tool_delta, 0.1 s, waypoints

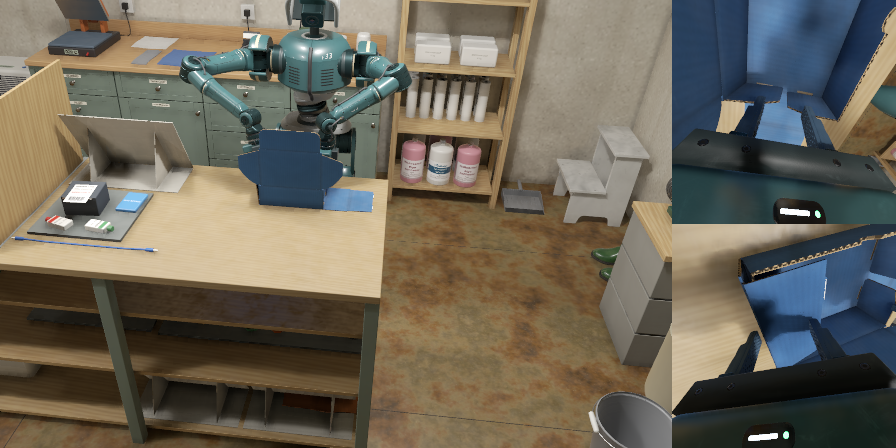R -222 1069 1918, 28 92 -28, 96 -29 -3, 68. L -12 1064 1894, -1 100 -2, 13 2 99, 51. Base. Camera 1156, 2 56 83, 100 -3 0

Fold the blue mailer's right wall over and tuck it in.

R504500512512500500495 L498501513497500500501 B501500500
